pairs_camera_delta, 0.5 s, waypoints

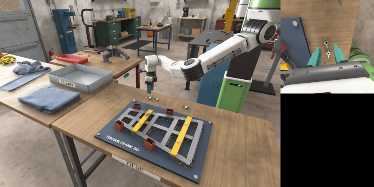R 75 -24 1202, 1 87 50, 36 -47 80, 42. Base. Camera 658, -1 -87 -50

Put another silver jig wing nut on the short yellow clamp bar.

position x=-1 y=+54 z=+28 rotation rx=+0.0 ry=-0.4 rz=-0.2 | base forward=+0 left=+0 turn_left=+0.0
